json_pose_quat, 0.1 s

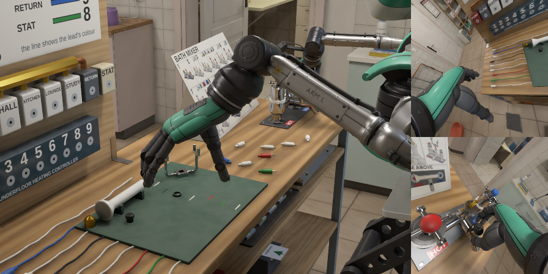R 499 -596 104, -2 0 -100, 45 -89 0, 38, tips 15 20 124, 24 73 125, 6 74 125, -9 40 62, -21 39 56. L 311 494 274, 1 0 -100, -88 -47 -1, 96, tips 15 12 123, 21 -106 124, 4 -106 125, -13 -107 122, -28 -104 102. Base. Camera -103 1175 648, 45 -81 -36, -87 -49 0
{"right": {"position": [0.499, -0.596, 0.104], "rotation": [0.000, -0.973, -0.232, 0.008], "gripper": 0.038, "thumb": [0.015, 0.020, 0.124], "index": [0.024, 0.073, 0.125], "middle": [0.006, 0.074, 0.125], "ring": [-0.009, 0.040, 0.062], "little": [-0.021, 0.039, 0.056]}, "left": {"position": [0.311, 0.494, 0.274], "rotation": [0.002, -0.859, 0.512, -0.004], "gripper": 0.096, "thumb": [0.015, 0.012, 0.123], "index": [0.021, -0.106, 0.124], "middle": [0.004, -0.106, 0.125], "ring": [-0.013, -0.107, 0.122], "little": [-0.028, -0.104, 0.102]}, "base": [0.000, 0.000, 0.000]}

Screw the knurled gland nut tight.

{"right": {"position": [0.499, -0.597, 0.104], "rotation": [0.001, -0.905, -0.425, 0.005], "middle": [0.006, 0.073, 0.125], "ring": [-0.010, 0.040, 0.064], "little": [-0.022, 0.039, 0.058]}, "left": {"position": [0.312, 0.494, 0.273]}}
